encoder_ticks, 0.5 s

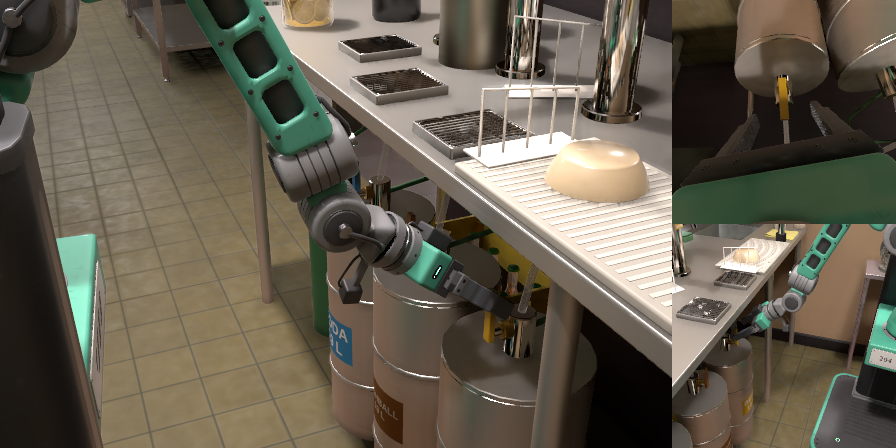R joints 88 37 10 115 -4 -33 -14, 101 -584 620, 9 -77 -63, 97 21 -12, 88. Torso joints 331. Camera -680 -205 1174, 86 -20 -46, -25 -97 -3
3052,2466,2162,3361,1997,1672,1887,88,331

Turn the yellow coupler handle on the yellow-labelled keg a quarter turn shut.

3045,2516,2155,3297,2007,1691,2008,25,331
